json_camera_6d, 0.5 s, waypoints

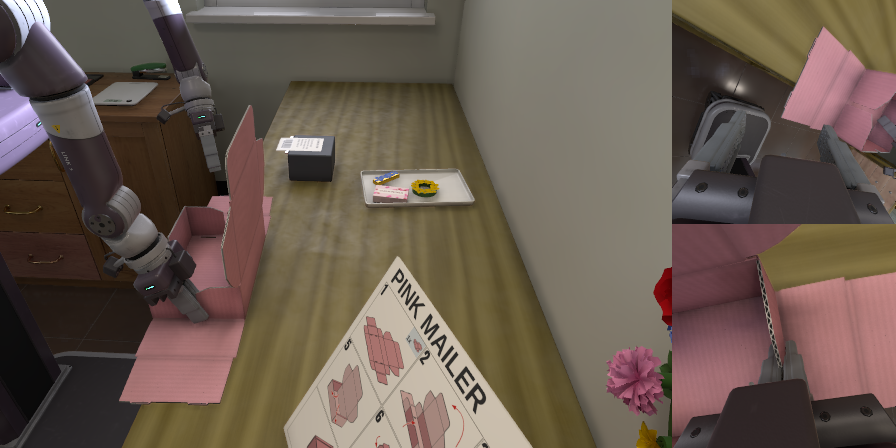R -233 149 813, 43 75 50, -3 57 -82, 6. L -296 -144 1157, 22 97 6, 22 1 -98, 85. Base. Camera 1383, -1 -82 -57
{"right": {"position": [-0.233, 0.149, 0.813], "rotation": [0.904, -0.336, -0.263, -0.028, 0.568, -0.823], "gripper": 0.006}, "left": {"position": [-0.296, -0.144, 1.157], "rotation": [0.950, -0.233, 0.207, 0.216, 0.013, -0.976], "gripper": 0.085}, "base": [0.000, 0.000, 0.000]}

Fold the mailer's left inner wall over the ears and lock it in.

{"right": {"position": [-0.234, 0.155, 0.818], "rotation": [0.901, -0.342, -0.269, -0.031, 0.567, -0.823], "gripper": 0.000}, "left": {"position": [-0.308, -0.063, 1.216], "rotation": [0.918, -0.237, 0.319, 0.319, -0.039, -0.947], "gripper": 0.085}, "base": [0.000, 0.000, 0.000]}
